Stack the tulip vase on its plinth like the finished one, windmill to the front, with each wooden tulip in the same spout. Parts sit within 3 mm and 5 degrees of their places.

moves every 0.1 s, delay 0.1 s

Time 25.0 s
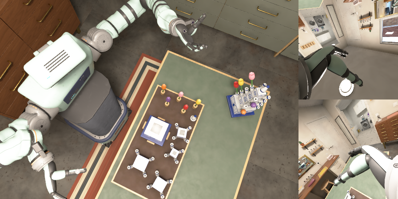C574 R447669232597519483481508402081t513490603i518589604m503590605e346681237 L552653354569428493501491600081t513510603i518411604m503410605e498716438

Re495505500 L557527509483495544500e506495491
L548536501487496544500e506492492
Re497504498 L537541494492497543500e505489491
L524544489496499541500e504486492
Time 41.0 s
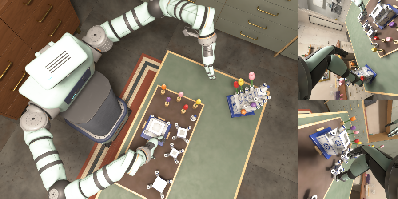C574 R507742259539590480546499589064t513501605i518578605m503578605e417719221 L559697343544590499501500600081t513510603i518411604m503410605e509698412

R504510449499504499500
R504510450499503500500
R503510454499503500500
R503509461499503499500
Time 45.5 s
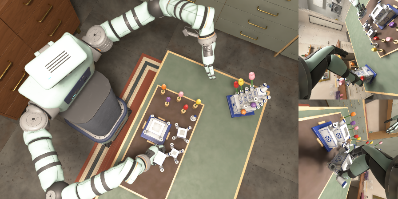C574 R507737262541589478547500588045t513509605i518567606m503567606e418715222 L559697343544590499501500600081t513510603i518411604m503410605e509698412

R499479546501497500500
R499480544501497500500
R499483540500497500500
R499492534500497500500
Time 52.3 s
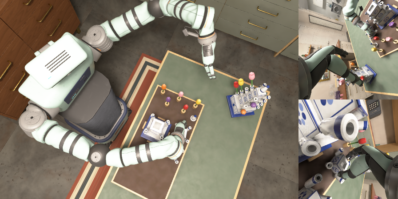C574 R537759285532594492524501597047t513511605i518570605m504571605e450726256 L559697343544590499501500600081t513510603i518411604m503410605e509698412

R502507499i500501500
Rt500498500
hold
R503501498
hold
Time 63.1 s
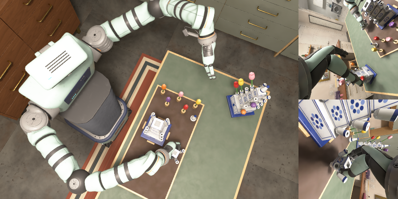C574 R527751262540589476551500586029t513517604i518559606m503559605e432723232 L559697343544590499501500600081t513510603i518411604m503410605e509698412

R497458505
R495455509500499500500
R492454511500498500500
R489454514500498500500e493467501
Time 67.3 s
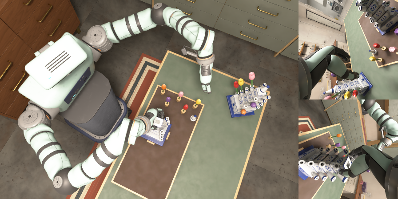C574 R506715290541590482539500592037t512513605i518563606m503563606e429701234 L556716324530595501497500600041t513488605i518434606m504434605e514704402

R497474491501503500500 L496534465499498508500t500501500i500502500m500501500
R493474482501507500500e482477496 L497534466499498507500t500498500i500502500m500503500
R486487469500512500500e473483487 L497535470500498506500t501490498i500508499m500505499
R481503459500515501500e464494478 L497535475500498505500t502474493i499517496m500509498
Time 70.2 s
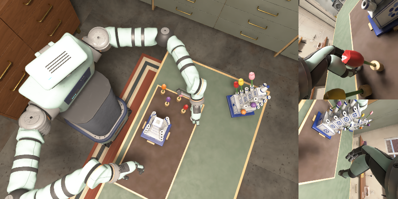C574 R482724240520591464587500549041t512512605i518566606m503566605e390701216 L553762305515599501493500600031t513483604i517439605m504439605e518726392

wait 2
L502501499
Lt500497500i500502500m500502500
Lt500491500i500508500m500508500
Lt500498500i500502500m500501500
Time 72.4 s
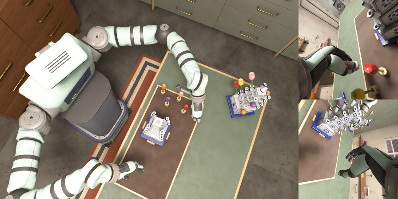C574 R482724240520591464587500549041t512512605i518566606m503566605e390701216 L549739303516599502490500600016t513475604i517446605m504447605e517712389

L477455491500495501500
L474457489500495501500e492466497
L472459489500495500500
L469461489500494500500
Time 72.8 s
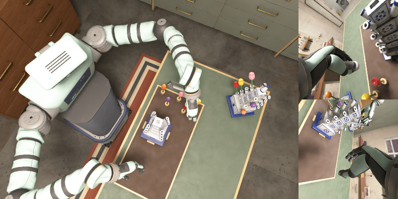C574 R482724240520591464587500549041t512512605i518566606m503566605e390701216 L536717299515599503482500598016t513475604i517446605m504447605e514699386

L466466487500493500500
L463470486500493500500
L461477486500492501500
L461484486500492501500
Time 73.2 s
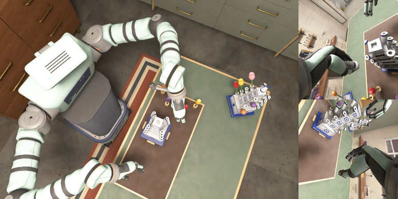C574 R482725240520591464587500549041t512512605i518566606m503566605e390701216 L522704294515599504473500596016t513475604i517446605m504447605e509688381

L466491487500493500500
L473496490500495500500
L484504494500497501500
L494510497
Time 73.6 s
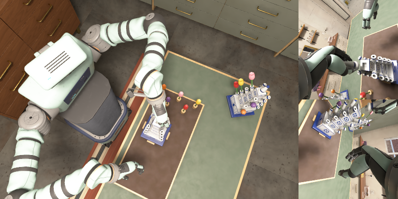C574 R482724240520591464587500549041t512512605i518566606m503566605e390701216 L507700290515599506464500593016t513475604i517446605m504447605e505682377

L499509499
L501504500500500500500
hold
R501501500
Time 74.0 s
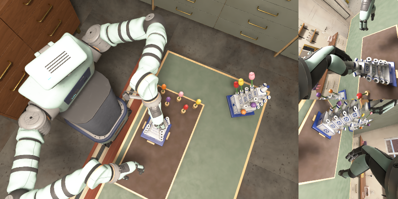C574 R482725240520591464587500549041t512512605i518566606m503566605e390701216 L506703289514599506463500593016t513475604i517446605m504447605e505683377

hold
L502502500499501501500
L503503501498501501500
L503504502497502501500
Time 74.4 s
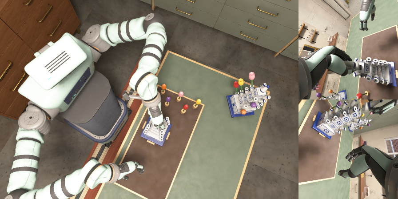C574 R482725240520591464587500549041t512512605i518566606m503566605e390701216 L506703289514599505464500593016t513475604i517446605m504447605e506683378

L502504502
L502505501499501500500
L502506499
L501506499
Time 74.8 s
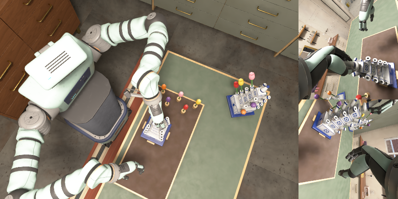C574 R482725240520591464587500549041t512512605i518566606m503566605e390701216 L506705290513599502465503594016t513475604i517446605m504447605e507685379

L501506500
L502506500
L502506500
L502506499
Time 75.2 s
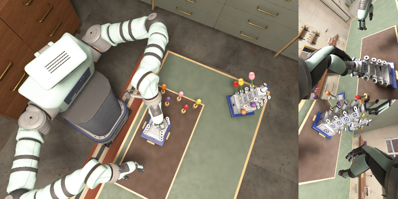C574 R482725240520591464587500549041t512512605i518566606m503566605e390701216 L506707290514599502465503594016t513475604i517446605m504447605e508686380

L502506499
hold
hold
hold
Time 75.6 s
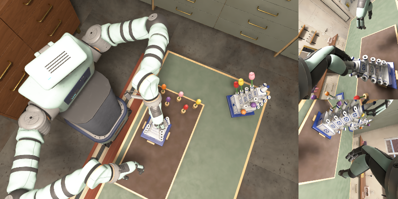C574 R482725240520591464587500549041t512512605i518566606m503566605e390701216 L506709290513599502465503594016t513475604i517446605m504447605e508687380

Lt501495499i500504499m500501500
Lt500501500i500501500m500501500
Li500499500m500499500
Lt500501500i500498500m500498500
Lt500502500i500497500m500497500
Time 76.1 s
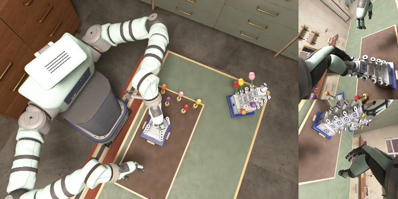C574 R482725240520591464587500549041t512512605i518566606m503566605e390701216 L506709290513599502465503594019t513477604i517445606m503446605e508687380

Lt500503500i500497500m500497500
Lt500506500i500494500m500494500
hold
hold
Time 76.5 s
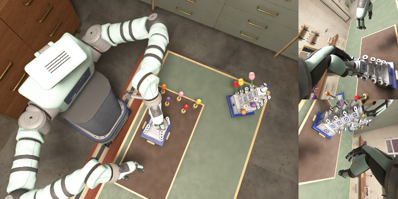C574 R482725240520591464587500549041t512512605i518566606m503566605e390701216 L506709290513599502465503594031t512482604i517438606m503439605e508687380

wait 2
Lm500499500
L501496500
L501486500
L502476500
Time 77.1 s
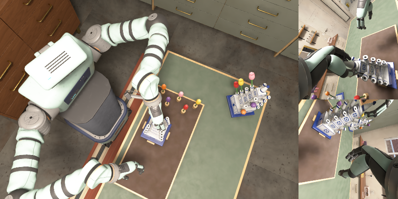C574 R482725240520591464587500549041t512512605i518566606m503566605e390701216 L506707290514599502465503594032t512483604i517438606m503438605e507685379

L502468501
L502468507499504499500
L504475517499510497500
L507491526500513496500
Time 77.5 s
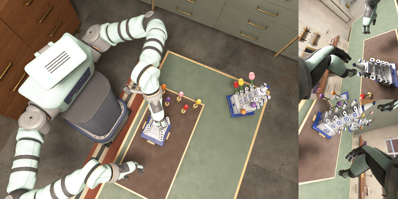C574 R482725240520591464587500549041t512512605i518566606m503566605e390701216 L506693292515599501470504595032t512483604i517438606m503438605e505681381

L508513531500515496500
L507530532500516495500
L507537532501517495500
L507539532501517496500
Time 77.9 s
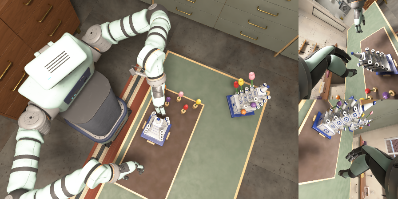C574 R482725240520591464587500549041t512512605i518566606m503566605e390701216 L509700306522597496493506600032t512483604i517438606m503438605e510691397

L506540532501517496500
L506540533501517495500
L507540532500516495500
L507541532501516496500e485516547
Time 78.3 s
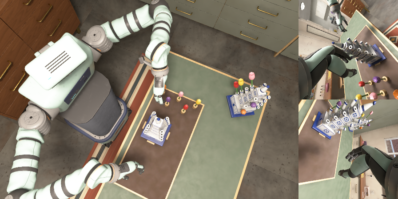C574 R482725240520591464587500549041t512512605i518566606m503566605e390701216 L512716320528595490519505598032t512483604i517438606m503438605e509703416

L507541532501517496500e480510545
L506538531501516496500e478507540
Re494495501 L506536529501515496500
L505533522501512497500
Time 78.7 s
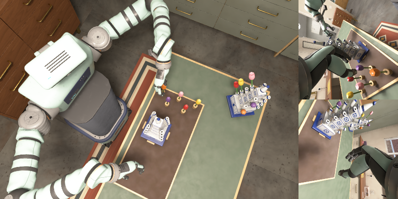C574 R482725240520591464587500549041t512512605i518566606m503566605e390701216 L514735336532593482545502589032t512483604i517438606m503438605e501708432

L503529514500508498500
L502524507500504499500
L502519501
L502512499501500500500
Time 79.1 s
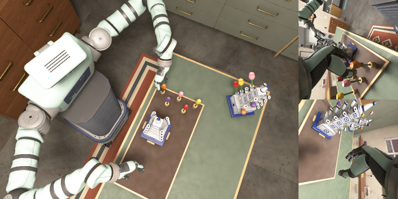C574 R482725240520591464587500549041t512512605i518566606m503566605e390701216 L515745340532592479552501586032t512483604i517438606m503438605e499710436

hold
L501502499
hold
hold
Lt500495500i500506499m500505500
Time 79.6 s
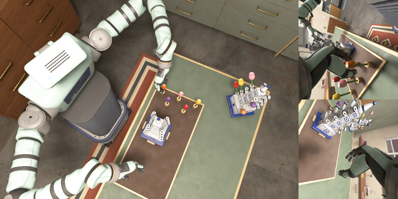C574 R482725240520591464587500549041t512512605i518566606m503566605e390701216 L515747340532592480551501586032t512483604i517438606m503438605e499710436

Lt500490500m500511500
Lt500493500i500506500
Li500504500m500505500
Lt500502500i500504500m500499500
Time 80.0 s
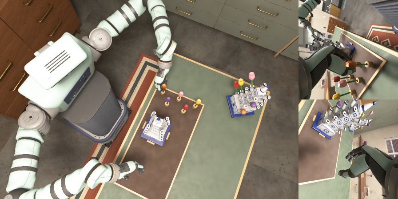C574 R482725240520591464587500549041t512512605i518566606m503566605e390701216 L515747340532592480551501586019t512477605i517444605m503446605e499710436

Lt500499500i500501500m500501500
Lt501494498i500502499m500503499
Lt501489497i500504499m500504499
L501499499t501492498i500503499
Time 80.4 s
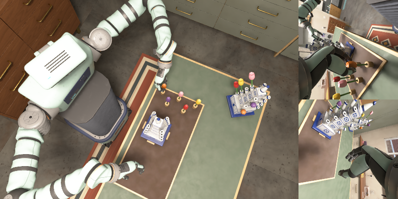C574 R482725240520591464587500549041t512512605i518566606m503566605e390701216 L515747340532592480551501586018t513476604i518444605m503447605e499710436

L501495499i500504499
L501491499
L501488498
L501487498
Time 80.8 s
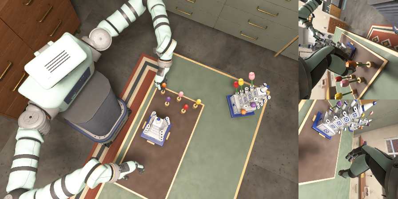C574 R482725240520591464587500549041t512512605i518566606m503566605e390701216 L515742340532592480551501586018t513476604i518445605m503447605e499709436

L501486499
L500485498500501499500
L496484495501502498500
L488485488502504497500
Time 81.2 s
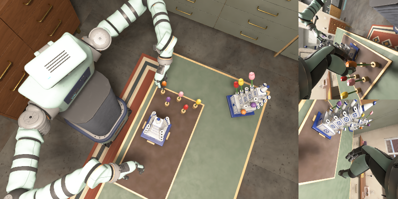C574 R482724240520591464587500549041t512512605i518566606m503566605e390701216 L513735339534592480553499585018t513476604i518445605m503447605e499708434

L478488480504506495500
L471491474506508492500
L465491469506510491500
L465491465506511491500
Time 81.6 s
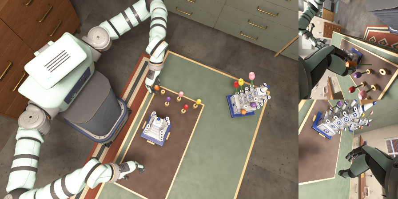C574 R482725240520591464587500549041t512512605i518566606m503566605e390701216 L500730327543589483563485576018t513476604i518445605m503447605e508707421

L468491461506511491500
L471491458506510491500
L475491456505509492500t500492498i500505499m501504499
L478492454505509492500t500491498i500506499
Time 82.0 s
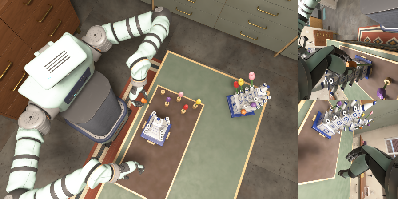C574 R482725240520591464587500549041t512512605i518566606m503566605e390701216 L487725308552584484570469564017t513476604i518445605m504447605e514701394

L481493452505509492500t500490497i500506498m500504498
L484493453504508493500i499506498m500505498
L486494456503507494500
L489495461503507494500
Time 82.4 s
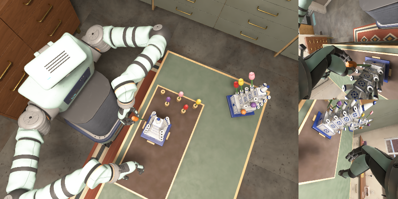C574 R482725240520591464587500549041t512512605i518566606m503566605e390701216 L480722288559579484573456553017t513476604i517445605m503447605e509695368

L491497467502506495500
L496502477501504497500
L503508489
L506509497500501500500
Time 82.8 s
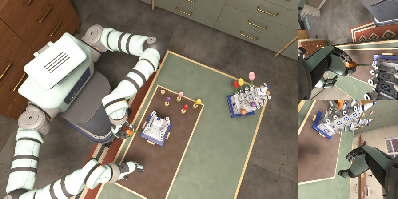C574 R482725240520591464587500549041t512512605i518566606m503566605e390701216 L478723280561577483573452548017t513476604i517445605m503447605e505694357

Lt500493499i500504500m500503499
hold
Li500504499
hold
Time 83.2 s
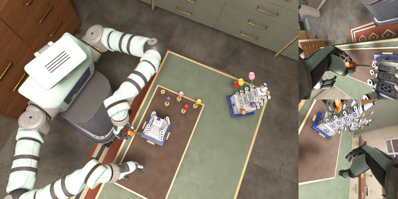C574 R482725240520591464587500549041t512512605i518566606m503566605e390701216 L479724280561577483574452548017t513476605i517445606m503447605e505695357

L502502500
L503503501
L504503502
L504503503
